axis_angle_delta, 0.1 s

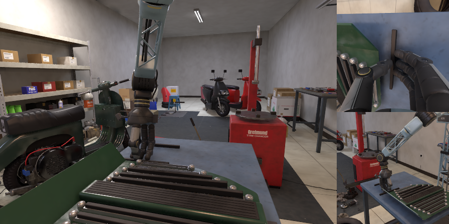R 734 -186 852, 4 25 -97, -13 -96 -26, 8, tips 0 -13 176, 30 12 178, 0 19 178, -30 12 178. Camera 524 501 1142, 14 -97 -18, -99 -13 -2

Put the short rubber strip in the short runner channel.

position: -0.1 -0.1 -0.4; rotation: -0.46 -0.37 -0.81 0.1; gripper: 0.7; thumb: 0.0 0.0 0.0; index: 0.0 0.0 0.0; middle: 0.0 0.0 0.0; ring: 0.0 0.0 0.0
